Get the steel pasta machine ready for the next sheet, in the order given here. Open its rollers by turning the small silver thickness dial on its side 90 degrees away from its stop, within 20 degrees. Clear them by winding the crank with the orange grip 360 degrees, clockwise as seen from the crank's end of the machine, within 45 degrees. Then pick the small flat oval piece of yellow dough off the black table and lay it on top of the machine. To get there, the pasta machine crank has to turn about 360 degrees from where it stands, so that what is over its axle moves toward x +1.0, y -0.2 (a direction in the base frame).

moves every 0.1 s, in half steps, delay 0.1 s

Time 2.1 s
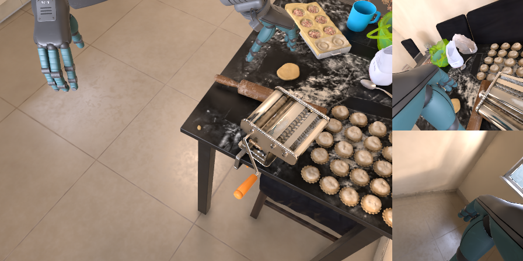C557 R437628373503600500503500400096t515488623i521605624m504606625r487606622e343580396 L546650404499600498407498463096t515512623i521395624m504394625r487393622e537585483

Rt500513501i500486501m500488500r500488500 L526522507487508515500t500487501i500514501m500512500r500512500
Rt500512500i500489500m500488500r500488500 L533528508484510521500t500489500i500511500m500512500r500512500
Rt500504500i500499500m500498500r500494500 L540534509481512524500t500488501i500505501m500503500r500506500
Rt500513500i500494500m500496500r500494500 L544538511479514527500t500496500i500503500m500504500r500504500
Rt500505500i500496500m500495500r500496500 L546540512477514528500t500487500i500507500m500504500r500502500
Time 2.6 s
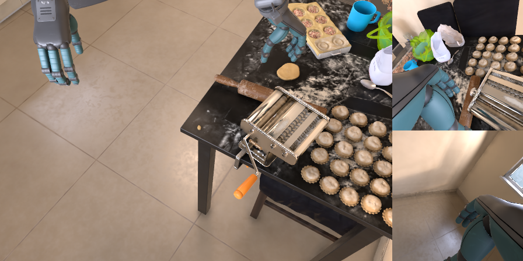C557 R437628373503600500503500400071t515505624i521590626m504591625r488589622e343580396 L553657405482597485406479472067t515493625i521411626m504410625r488411622e546589493

Rt500503500i500496500m500495500r500496500 L546542512477514528500t501474497i500515499m500509499
Rt500500499m500499500 L546540509477514528500t500497500i500501500m500502500r500501500e538544559
Rt501516498i500491499m500496499 L546540509477514528500t500512500i500494500m500498500e533544556
Rt500501500i500501500m500499500 L546540509476514527500
Rt500496501i500501500m500498500 L544542511477514525500
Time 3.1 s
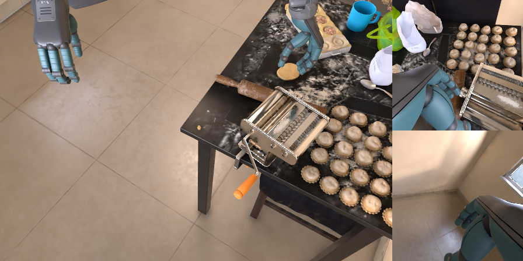C557 R437628373503600500503500400051t516518624i521581625m504585625r488585622e343580396 L563667407457585470413452491059t515488625i521415626m504413625r488412622e557600508

Ri500503500 L544542511479514527500
Rt500495500 L544542508477514528500t500501500
L544542508477514528500
L546544509477514528500
L544544508477514528500
